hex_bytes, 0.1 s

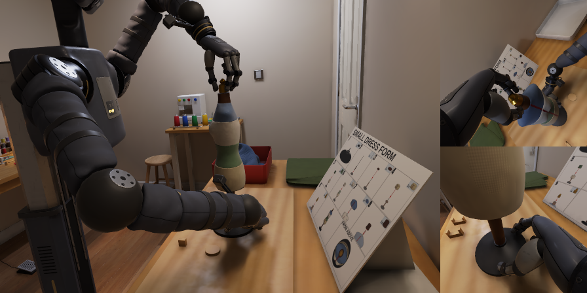R 23 436 784, -39 76 52, 73 -9 68, 70, tips 21 4 124, 24 88 126, 8 90 124, -10 41 65, -21 40 58. L 3 44 809, 0 100 0, -77 0 64, 31, tips 16 -24 124, 24 -69 125, 6 -69 125, -10 -40 66, -21 -39 60. Base. Camera 1270, -2 25 97, 100 8 0

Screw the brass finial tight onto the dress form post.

8008008008008008004A18008008008008008008008008008008008008008008008047F480280080058FAE3800800800800800800800800800800800800800800800800800800
